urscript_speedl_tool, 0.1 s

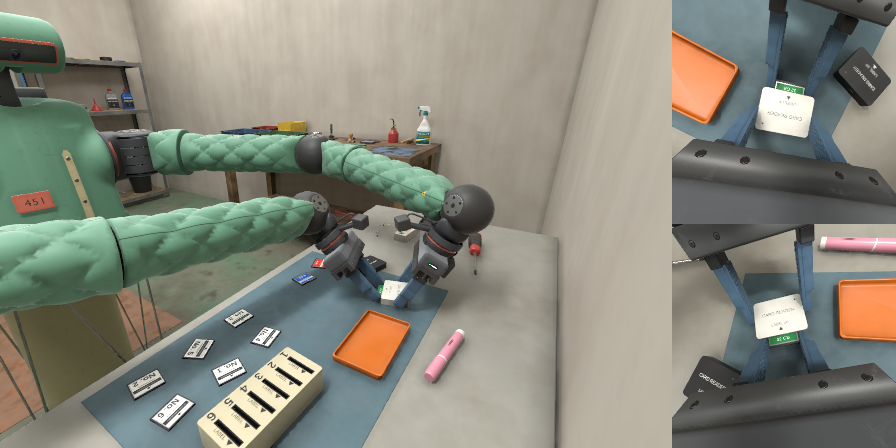R 77 377 573, 65 74 -18, -26 0 -96, 42. L 130 375 558, -46 88 12, 26 0 96, 69. Camera 393, -1 38 93, 100 1 0

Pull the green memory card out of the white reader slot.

speedl(in_tool([-0.017, 0.004, -0.015, 0.00, 0.00, 0.00]), a=5) # right
rq_move(181) # right
speedl(in_tool([0.000, 0.000, 0.000, 0.00, 0.00, 0.00]), a=5) # left
rq_move(119) # left
